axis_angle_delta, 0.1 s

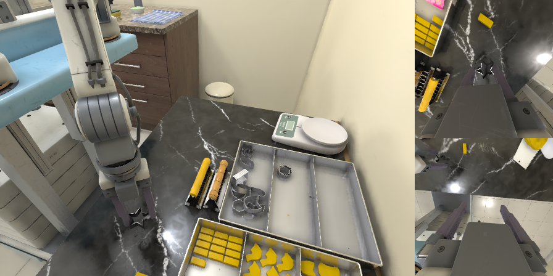R 524 -430 243, 0 0 -100, 0 -100 0, 80. L 630 -239 47, 6 -7 -100, -80 -60 0, 41. Camera 836 -427 473, -22 73 -65, 96 29 1

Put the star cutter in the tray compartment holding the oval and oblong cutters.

right position: 0.0 0.0 0.0
left position: 2.9 2.9 5.1; rotation: 0.04 0.07 1.00 6.6; gripper: 3.8
